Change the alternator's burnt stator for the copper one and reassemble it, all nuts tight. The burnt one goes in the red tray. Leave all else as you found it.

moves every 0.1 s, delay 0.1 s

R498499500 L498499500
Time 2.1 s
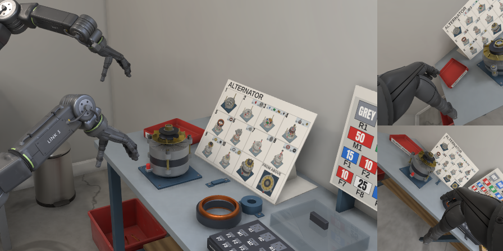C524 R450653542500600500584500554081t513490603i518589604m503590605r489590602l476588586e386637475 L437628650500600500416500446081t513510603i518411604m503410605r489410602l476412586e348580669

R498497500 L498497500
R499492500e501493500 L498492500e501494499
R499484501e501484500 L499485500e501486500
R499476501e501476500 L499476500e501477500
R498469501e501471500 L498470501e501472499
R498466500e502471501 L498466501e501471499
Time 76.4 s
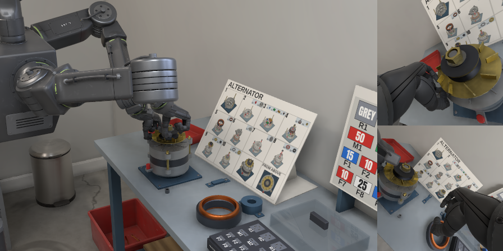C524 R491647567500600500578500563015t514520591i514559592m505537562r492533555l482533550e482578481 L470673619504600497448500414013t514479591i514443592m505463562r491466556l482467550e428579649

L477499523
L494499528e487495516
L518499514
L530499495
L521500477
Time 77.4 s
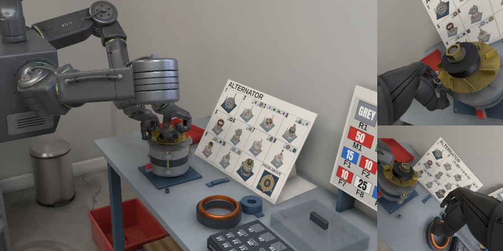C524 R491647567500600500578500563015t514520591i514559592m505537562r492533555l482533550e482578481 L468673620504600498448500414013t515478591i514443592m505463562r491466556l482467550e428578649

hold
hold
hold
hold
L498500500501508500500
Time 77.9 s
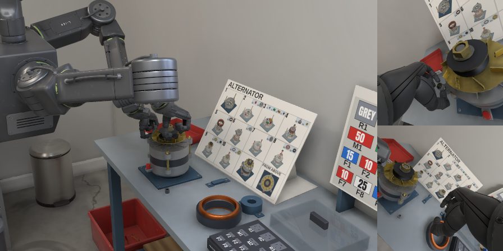C524 R491647567500600500578500563015t514520591i514559592m505537562r492533555l482533550e482578481 L467672622504600497448500415013t515478591i514443592m505463562r491466556l482467550e426578651

L498500500501515500500
L498500500501521499500
L498500500501522499500
L499499501500516499500e491500511
L499499501500509500500
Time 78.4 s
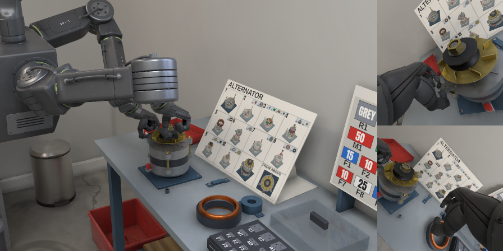C524 R491647567500600500578500563015t514520591i514559592m505537562r492533555l482533550e482578481 L467673622504600498430502428013t515478591i514443592m505463562r491466556l482467550e425577653

hold
Lt500498500i500503500
Lt500496500i501505500
Lt500496500i501505500
Lt500497500i501505500
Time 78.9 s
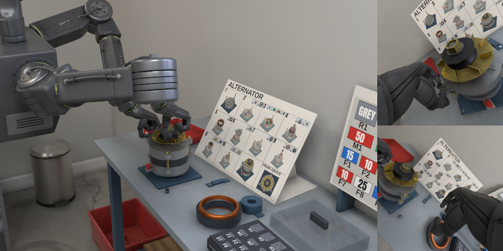C524 R491647567500600500578500563015t514520591i514559592m505537562r492533555l482533550e482578481 L467673622504600497427501432009t515476591i515446592m505463562r491466556l482467550e423577655

Lt500498500i500505500
Lt500498500i500505500
Lt500498500i499500500
Lt500501499i500502499
Lt500498498i501504497m500500499r500500499l500500499
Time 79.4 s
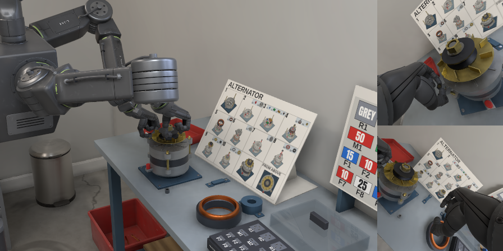C524 R491647567500600500578500563015t514520591i514559592m505537562r492533555l482533550e482578481 L467673622504600497427501432004t515473591i515450592m505463562r491466556l482467550e423577655

Lt500496497i501507496m500500497r500500497l500500498
Lt500495498
Lt500495498i501507497m500500497l501500498
Lm500500497r500500498l501500498
Lr500500498
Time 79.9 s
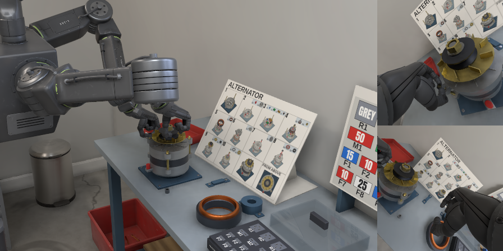C524 R491647567500600500578500563015t514520591i514559592m505537562r492533555l482533550e482578481 L468673622504600497427501432003t515473590i515451591m505463559r492466553l482467548e423577655

Lt501495498m500500497r500500498l500500498
L498499499500497500500r500500498l500500498
L498499499500494500500
L498499499500489500500m500500498r500500498l500499498
L498499499499485500500
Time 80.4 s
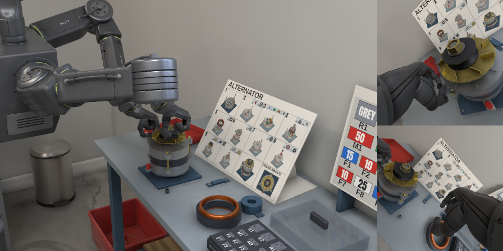C524 R491647567500600500578500563015t514520591i514559592m505537562r492533555l482533550e482578481 L467672622504600498430501429003t515473590i515451592m505463555r492467550l482467545e423577655

L499499499499482500500
L498498499499480500500t500495498i501508496m500499499r500499499l500499499
L498494499499482500500
L499489499500485500500e504497494
L499484499500491500500e500490497
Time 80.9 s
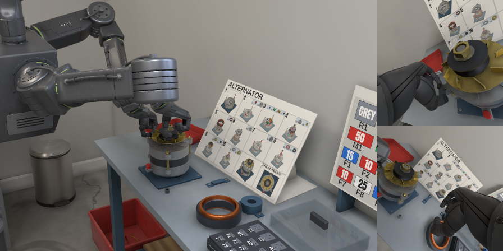C524 R491647567500600500578500563015t514520591i514559592m505537562r492533555l482533550e482578481 L467672622505600497449500414003t515473590i515451592m505462553r492466548l482465543e425580653

L499482500r500499499e498488498
L499486501
hold
hold
L498499500
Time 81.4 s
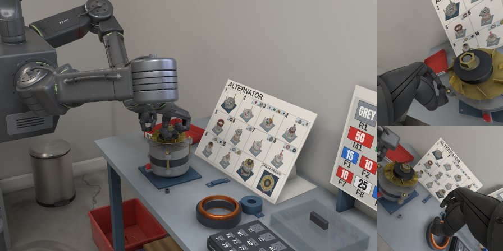C524 R491647567500600500578500563015t514520591i514559592m505537562r492533555l482533550e482578481 L467666622505600498454500411004t515473590i515452592m505462553r492465547l482465543e425576652

hold
hold
L496494501500501500500e498494500
L492491502500503501500e495487501
L483494505501508501500e491486506
L474504508501513502500e489492510
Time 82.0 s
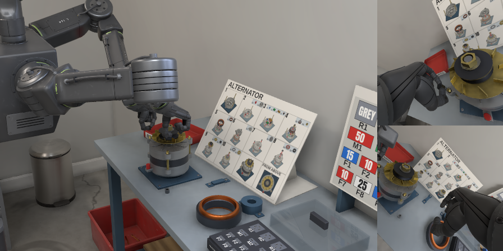C524 R491647567500600500578500563015t514520591i514559592m505537562r492533555l482533550e482578481 L467665622504600498453500412004t515473590i515452592m505462553r492465547l482465543e424574653

L469520510502517502500e491505513
L469534510502518502500e495517514
L475547508501517502500e502530509
L481555505501514502500e504544509
L487557503501510501500e500557512
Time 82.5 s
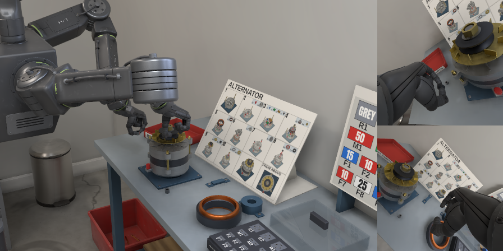C524 R491647567500600500578500563015t514520591i514559592m505537562r492533555l482533550e482578481 L456674625502600499435500424004t515473590i515452592m505462553r492465547l482465543e421577657

L491556502501507501500e497560512
L494550502e492558511
L496544501e493549506
L498533500e492538505
L498524500e494527502
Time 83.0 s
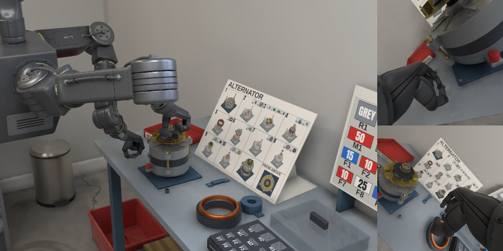C524 R491647567500600500578500563015t514520591i514559592m505537562r492533555l482533550e482578481 L453696626499600500428500431004t515473590i515452592m505462553r492465547l482465543e421599661

L499513500
Lt500496498i501505497r500499500
Lt500499499i500502499
Lt500501500i500499500r500501500
Lt500501500i500498500r500501500
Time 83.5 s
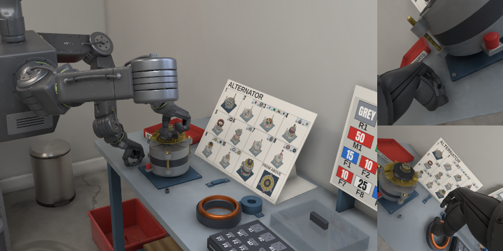C524 R491647567500600500578500563015t514520591i514559592m505537562r492533555l482533550e482578481 L453702626500600500428500431004t515474590i515452592m505462553r492464547l482465543e419606661

Lt500502500i500498500
Lt500503500i500498500
Lt500506500i499493500m500500501r500500501l500500501
Lt499505501i499492500m500501504r500502502l500501503
Lt499502501m500500505r500501505
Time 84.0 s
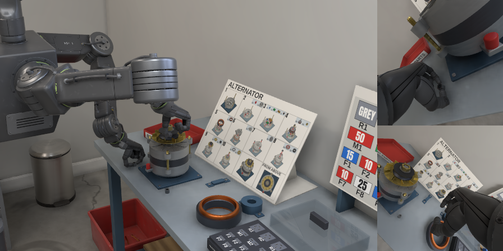C524 R491647567500600500578500563015t514520591i514559592m505537562r492533555l482533550e482578481 L453702626500600500428500431010t515478590i515447592m505462553r492465548l482465543e419606661

Lm500500505l501501504
Lm500500505r500500503l500500503
Lm500501504r500500502
Lr500500502l500500501
Lr500500502l501501502
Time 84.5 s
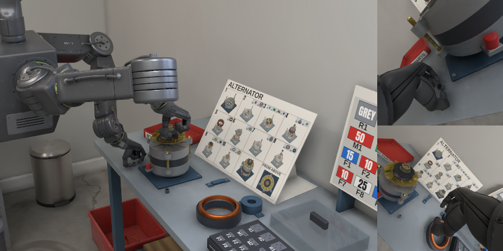C524 R491647567500600500578500563015t514520591i514559592m505537562r492533555l482533550e482578481 L453702626500600500428500431015t514480591i514441592m505463561r492466553l482466548e419606661

Lr500500502
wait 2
Rt500500501i500501501m500500501
Rt501495507i500507508m499500510
Rt500484513i501519513m499508528
Rt501476511i503525510m499532539
Rt499477505i506521503m501552530
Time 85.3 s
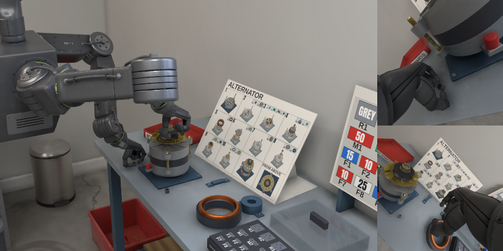C524 R491647567500600500578500563026t514514599i514568601m504537575r492533555l482533550e482578481 L453702626500600500428500431015t514480591i514441592m505464562r492466555l482467550e419606661

Ri503508500m501542514
Rt498492499i503503499m501524501
hold
hold
R497499509500498499500t500501500i501500500m500499500e505503508 L499491500
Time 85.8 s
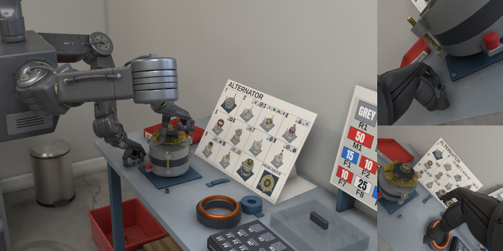C524 R491647567500600500578500563081t512489603i519586605m505589605r492533555l482533550e482578481 L453702626500600500428500431015t514480591i514441592m505464562r492466555l482467550e419606661

R495498520500497499500t500505501i500498500m500494500e510505518 L499481500
R492498536500494500500i500499500m500498501 L499467501
R490498550500492500500t500515503i500497501m500495501r500501499l500500499 L499457501
R488497560500490500500t500502501i500504499m500498500r500501500l501500500 L499449501
R487497566501490500500t500507501i500503499m500497500e513493566 L498446501e490458509
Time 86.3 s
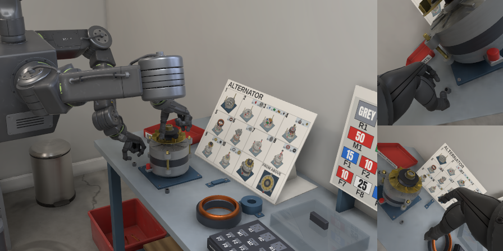C524 R489646576500600499574500567074t512496605i519580607m505586606r492534555l482533550e486578490 L453694626500600500428500431015t514480591i514441592m505464562r492466555l482467550e418600663

R486496568501489500500t501516501i500496501m500493500r500500498l500500498e508493567 L498444502500501500500e488455508
R486498567501489500500t501530499i499488502m500487500l500500498e504496565 L497444503500503500500e483454509
R488507557501491500500t500491499i500502499m500502500r500500501l500500501e502505557 L496445509500509500500e470454515
R490518545501493499500 L494448516500514500500e457454521
R494528527501496499500l500500501 L492452522500519500500e444461524
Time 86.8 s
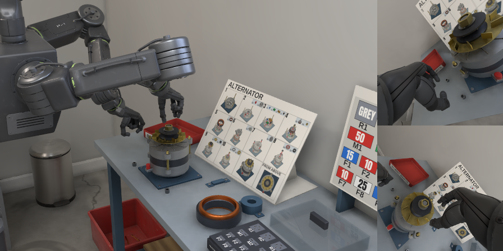C524 R484646603500600499564501577047t513516607i519576608m505576606r492534554l482533549e490576517 L452671627500600500426500433015t514480591i514441592m505464562r492466555l482467550e411582668

R496533513m500503499 L491455524500522500500e433476527
R499532503t500497499 L491459523500522500500e427492529
R499527500 L492462521500521500500e429504525
R499521499 L494469518500517500500e441508518
R499516499 L496478514500513500500e459509510
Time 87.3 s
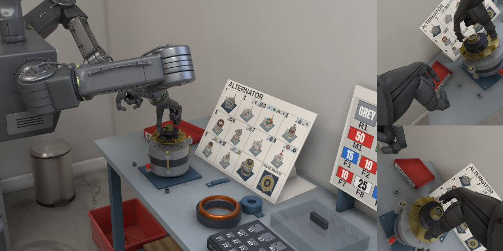C524 R483658611501600500561500579076t513496605i520584605m505584605r492534556l482533550e490584526 L449652637500600500410500457015t514480591i514441592m505464562r492466555l482467550e385573679

L497487508e476505505
R501504498
R500501498
Rt500502500i501497500m500497500
R500500499t500505500i501495500m500494500
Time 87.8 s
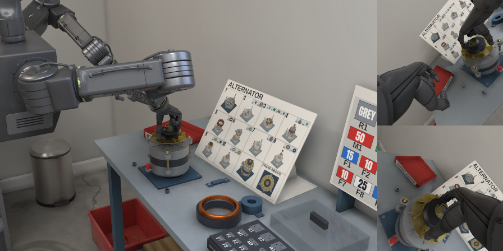C524 R483662611501600500561499579076t513495605i519584605m506584605r492534556l482533550e491587526 L448647641500600500405500468015t514480591i514441592m505464562r492466555l482467550e373575681

hold
Rt500504500i500495500m500494500
Rt500504500i500501500m500495500
Rt500504500i500501500m500495500
Rt500504500m500501500
Rt500504500
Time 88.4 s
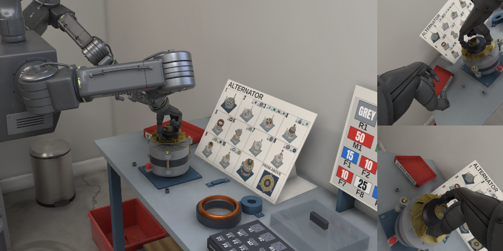C524 R483663611501600500561500579062t513503605i520580605m506576605r492534556l482533550e491587526 L448647641500600500405500468015t514480591i514441592m505464562r492466555l482467550e373575681

Rt500504500
Rt500504500
hold
Rt501520498i500489501m499489499r500500499l500500499
Rt503541488i499476499m499477496r500500497l500500498
Rt506554474i498467496m499469491
Rt506552475m500472492r500500498l501500498
Rt506551473i497466494m500468490r500500498l501501498
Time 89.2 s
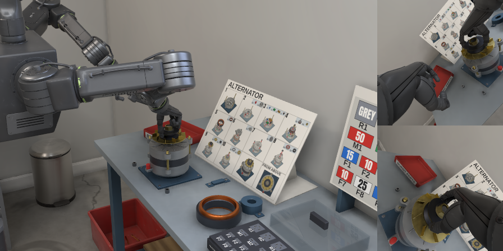C524 R483663611500600500561500579049t513513604i520576605m505574605r492534553l482533548e491587526 L448647641500600500405500468015t514480591i514441592m505464562r492466555l482467550e373575681

R500497499r500500498
R500497500r500500498l500500498
hold
Rr500500498l500500498
hold
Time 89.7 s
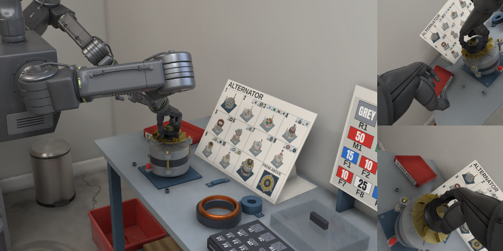C524 R483663611501600500561499579049t513513604i521575605m505574605r492534550l482533545e491587527 L448647641500600500405500468015t514480591i514441592m505464562r492466555l482467550e373575681

R500497500r499500498l500501498
hold
hold
Rr500501499l500501499
hold
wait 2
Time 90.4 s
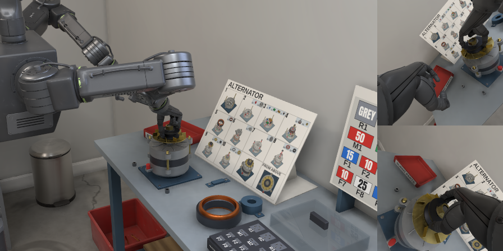C524 R483663611501600500561499579049t513513604i521575605m506573605r492535547l482535543e491588527 L448647641500600500405500468015t514480591i514441592m505464562r492466555l482467550e373575681

hold
Rr500501499
L499499497
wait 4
Lt500501501i500499502m500500501
Lt501505506i499493508m499499510r500500504l500500501
Lt500516513i501482513m498489529r499499521l501503511
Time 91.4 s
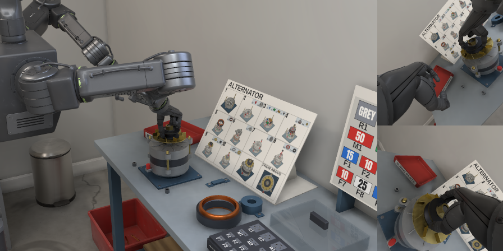C524 R483663611501600500561499579049t513513604i521575605m506573605r492536547l482535542e491587527 L448647640500600500405500468016t514480592i514440593m505464563r492467556l482467550e374575681

Lt501524512i502476510m498463540r496477542l499492531
Lt499523505i504481503m499452530r496453541l495465538
Lt498514500i503489499m500460512r498452523l493448524
Lt498507498i502496499m500478501r501470505l495455504
Lr501483498l499479495
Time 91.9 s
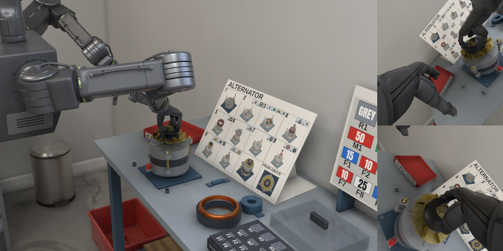C524 R483663611501600500561499579049t513513604i521575605m506573605r492536547l482535542e491587527 L448647640500600500405500468081t513509604i517413605m503415606r488422604l477427592e374575681

Lm500497500l500491496
R499494499 Lt500494501i500506501m500507500r500504499l500507503
R499489499 Lt500488501i500512501m500512500r500511500l500506503
R500483499 Lt500485501i500513501m500511500r500512500l500506503
R499477499t506552472i497468494m499469490 Lt500487500i500511500m500511500r500511500l500507502
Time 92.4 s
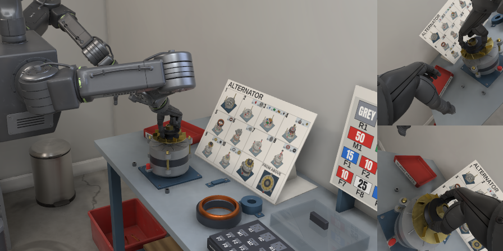C524 R483663611501600500561500579049t513513604i521575605m506573605r492536547l482535542e491587527 L448647641500600500405500468068t512501604i518421606m503419605r489420602l477421590e374575681

R498471499 L498498498t500488500i500511500m500512500r500511500l500512502
R497467498 Lt500493500i500510500m500512500r500512500l500511501
R498456498 Lt500494500i500504500m500505500r500505500l500504500
R498453499e496475495 Lt500496500i500505500m500505500r500504500l500503500
R498452499e495474495
